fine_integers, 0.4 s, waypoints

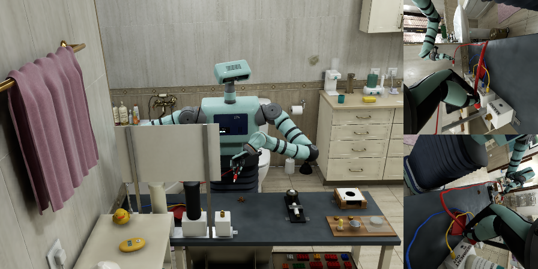R 385 -388 195, 40 -7 -91, -20 97 -16, 0, tips 13 33 105, 13 49 106, 6 37 53. L 398 16 198, 67 -14 -73, 22 98 1, 0, tips 13 -31 105, 14 -46 106, 6 -37 57. Base. Camera 1912 -23 1089, -91 -7 -41, -5 100 -5
38454,-38764,19514,-3247,27156,-1633,0,1256,3323,10487,1315,4899,10568,585,3750,5312,39824,1560,19826,2608,23751,-964,0,1283,-3086,10547,1397,-4607,10631,570,-3707,5654,0,0,0

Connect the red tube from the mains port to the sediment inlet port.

41538,-39127,13591,-3562,27180,-2361,0,1378,4677,10005,1525,3543,10072,584,3755,5308,41580,-5206,13542,2700,23689,-1103,0,1359,-4137,10238,1549,-3454,10308,572,-3707,5663,3,0,0
